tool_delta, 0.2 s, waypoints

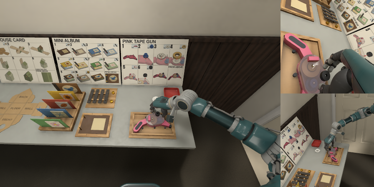R 96 632 351, 0 100 -1, -81 0 59, 35, tips 15 22 124, 24 72 126, 6 72 125, -10 40 66, -22 40 59. Base. Head 0 52. Camera 685, 0 79 61, 100 0 0

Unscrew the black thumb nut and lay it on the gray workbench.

R501501500500500548501t500500500i501501500m500500500r500500500l500500500 B500500500
